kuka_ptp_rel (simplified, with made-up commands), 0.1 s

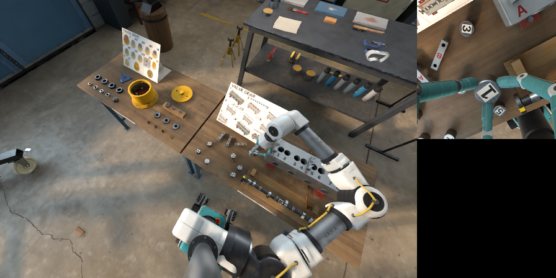R joints 103 37 -90 99 -81 91 38, 506 -63 185, 1 6 -100, -91 -41 -3, 28, tips 0 -18 198, 18 11 199, -18 12 199. Torso joints 310. Base. Camera 92 23 1014, 39 21 -90, 46 -89 0

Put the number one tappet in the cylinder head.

PTP_REL {A1 0.80, A2 0.82, A3 0.43, A4 -3.47, A5 0.25, A6 1.71, A7 -4.05}
GRIP(13.6)
